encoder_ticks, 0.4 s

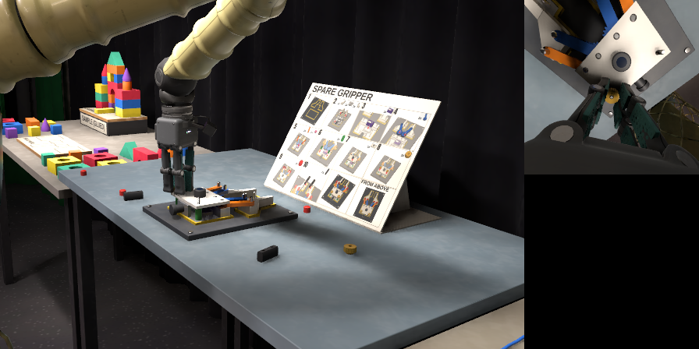R joints 118 36 53 130 -84 -61 153, 538 -86 72, 1 0 -100, -92 -38 -1, 19. Torso joints 617. Base. Camera -122 -1125 408, 63 73 -25, 76 -65 2
3394,2456,2649,3531,1087,1356,3791,19,617,0,0,2048

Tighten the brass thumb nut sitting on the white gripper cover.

3393,2456,2649,3530,1088,1356,3791,30,617,0,0,2048
